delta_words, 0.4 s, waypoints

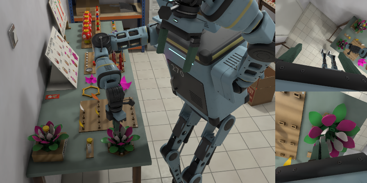R -107 993 1061, -1 100 0, 61 1 -79, 4. L 98 396 705, -18 98 -11, -52 0 85, 110. Base. Camera 1084, 0 59 81, 100 0 0

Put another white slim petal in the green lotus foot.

R down 5 tipaway 0 open 13 L right 0 tipaway 0 B499500500
